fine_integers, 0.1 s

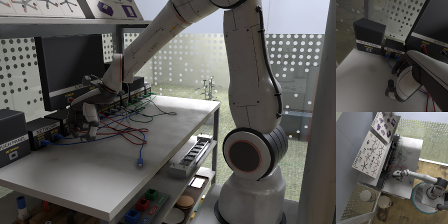R 629 -49 49, 7 27 -96, 97 -26 0, 11, tips 24 44 155, 25 90 157, 9 62 105, -14 57 94, -30 55 85. Base. Camera -1 608 415, 40 -87 -30, -91 -42 -1
62870,-4935,4903,-23414,-17914,-3325,1069,2405,4356,15476,2483,8956,15668,918,6154,10514,-1390,5716,9383,-3002,5549,8459,0,0,0

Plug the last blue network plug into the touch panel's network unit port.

61471,-5139,4880,-21781,-19224,-3404,1085,2412,4365,15475,2474,8964,15657,913,6168,10541,-1401,5740,9334,-2987,5611,8407,-2,-12,1
